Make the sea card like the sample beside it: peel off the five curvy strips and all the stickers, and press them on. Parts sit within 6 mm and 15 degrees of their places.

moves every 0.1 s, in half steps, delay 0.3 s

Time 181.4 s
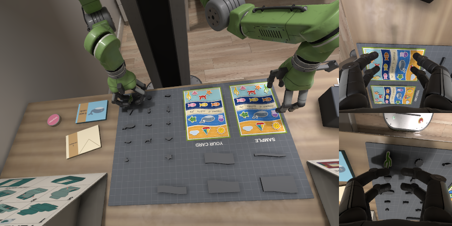C562 R441644341502599488600499509020t519482631i518518631m482518630r482482630e414609415 L570634329500600500504500400076t518546647i518454647m482454647r482546647e530597390

R499500503500500500500
hold
R500508500
R500522500
R500526500
R499522503
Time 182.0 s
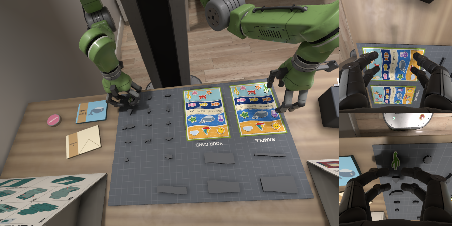C562 R439645340500599488600500504020t519482631i518518631m482518630r482482630e414610416 L570634329500600500504500400076t518546647i518454647m482454647r482546647e530597390

R499512503
hold
hold
Ri500499500r500501501
Rt500504500i500495500m500496501r500505501
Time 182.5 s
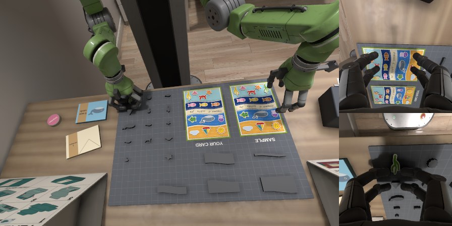C562 R439650340500599488600500504020t519482631i518518631m482518630r482482630e414611417 L570634329500600500504500400076t518546647i518454647m482454647r482546647e530597390

Rr500505500
Rt500505500i500495500m500495501r500506500
Rt500504500i500495500m500495500r500506500
Rt500499500i500500499m500494500r500505500
Ri500500499m500494499r500506499
Rm500494499r500506499
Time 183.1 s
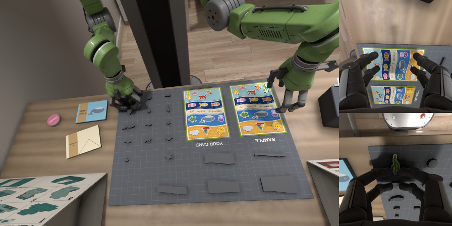C562 R439649340500599488600500504012t519486631i518514631m482513631r482489631e414611417 L570634329500600500504500400076t518546647i518454647m482454647r482546647e530597390

Rm500495500r500504500
Rt500503499i500497499m500498499r500502499
Rt500505497i500494497m500495496r500504496
Ri500493496r500505495
Rt500506497i500491496m500493496r500507496
R499494503t499507497i500490495m500493496r500507496
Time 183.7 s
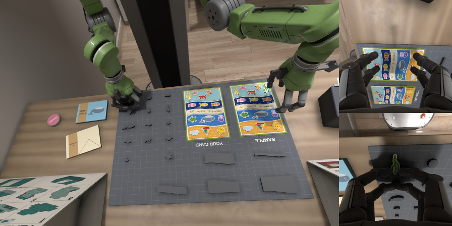C562 R439650340500599488600500504012t519486631i518514631m482507631r482494631e414611417 L570634329500600500504500400076t518546647i518454647m482454647r482546647e530597390

R501490502
R509484501
R522478501
R546478500
R565486500
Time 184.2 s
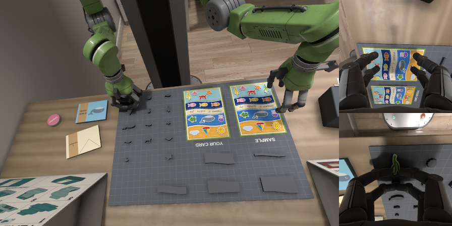C562 R439648340500599488600500504012t518486631i518514631m482506630r482495629e414610416 L570634329500600500504500400076t518546647i518454647m482454647r482546647e530597390

R587492500
R602496500
R613498500
R613500500
R616498501
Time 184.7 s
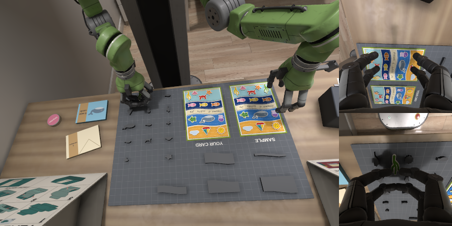C562 R456645340500599488600501504012t518486631i518514631m482506630r482495629e418610407 L570634329500600500504500400076t518546647i518454647m482454647r482546647e530597390

R614498502
R615498499
R613500500
R613500500
R613500500
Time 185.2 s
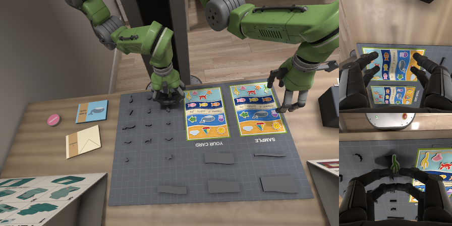C562 R486645340499599488600501504012t518486631i518514631m482506630r482495629e434609394 L570634329500600500504500400076t518546647i518454647m482454647r482546647e530597390

R604502499
R589506499
R567506500i499490495
R546504500i499490495
R524502501i499490495
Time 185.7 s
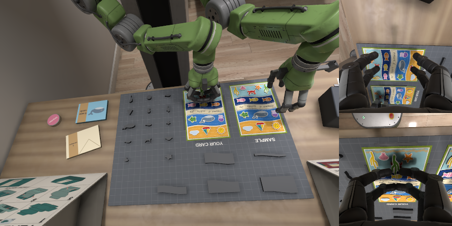C562 R515646339499599488600501503012t518486631i518514631m482506630r482495629e453602386 L570634329500600500504500400076t518546647i518454647m482454647r482546647e530597390

Ri499490495
Rt501507496i498490495
Ri498490495
Ri498490495
Ri498490495
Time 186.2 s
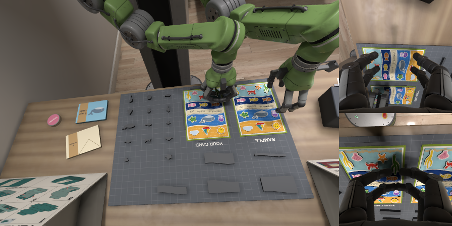C562 R524647339500599488600500504012t518486631i518514631m482506630r482495629e458600385 L570634329500600500504500400076t518546647i518454647m482454647r482546647e530597390

R498502501i498490495
R499512503500498500500i498490495
R499520503i498490495
R500524504i498490495
R499520503i498490495
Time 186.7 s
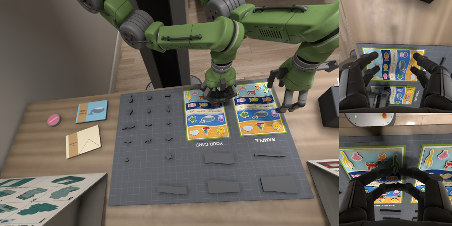C562 R523647339500599488600500504012t519486631i518514631m482506630r482495629e458600385 L570634329500600500504500400076t518546647i518454647m482454647r482546647e530597390

R497512503i498490495
R496508502t500504498i499493498m500495498r500505498
R496506502500500500500t500501500i500498500m500499500r500501500
R496504502t500499500i500501500m500501500r500499500
Rt500498500i500502500r500499499
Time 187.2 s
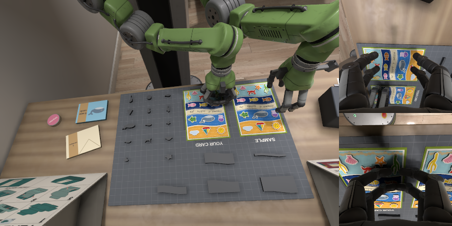C562 R524651339501599488600500505012t519486630i518514631m482506630r482495629e457601385 L570634329500600500504500400076t518546647i518454647m482454647r482546647e530597390

Rt500497500i500503500m500502499r500498499
Rt500497501i500503501m500503500r500497500
Rt500494501i500507501m500508500r500492500
Ri500508501m500508500r500491500
Rt500495501m500507500r500493501
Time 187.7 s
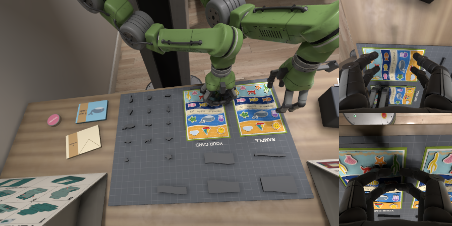C562 R524651339501599488600500505015t519485630i518515630m482508630r482493629e457601385 L570634329500600500504500400076t518546647i518454647m482454647r482546647e530597390

R497500503i500506501r500496501
R496492502i500499501m500502501r500498501
R496482502t499494502i500499500m500504500r500495500
R487460499t499491502i500504500m500509501r500490501
R473442498t500489501i500511501m500514500r500486500
